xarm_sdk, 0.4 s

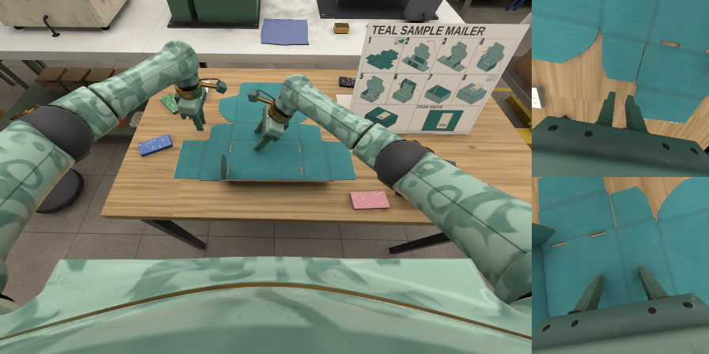R 538 24 868, 1 49 -87, 100 -1 0, 61. L 576 210 896, -1 6 -100, -100 7 2, 19. Base. Head 0 62. Camera 118 0 1388, 47 0 -88, 0 -100 0
right.set_servo_cartesian([537.6, 24.4, 868.0, 179.8, -29.1, 89.5])
right.set_gripper_position(473)
left.set_servo_cartesian([576.3, 210.2, 896.0, 179.0, 3.2, -94.3])
left.set_gripper_position(147)
base.move(0.0, 0.0, 0.0)
head.move(-0.1, 62.0)

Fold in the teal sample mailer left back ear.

right.set_servo_cartesian([537.7, 24.6, 859.7, 179.5, -28.7, 89.5])
left.set_servo_cartesian([579.0, 208.8, 863.8, 179.7, 3.3, -94.3])
left.set_gripper_position(151)
base.move(0.0, 0.1, 0.0)
head.move(-0.2, 61.9)
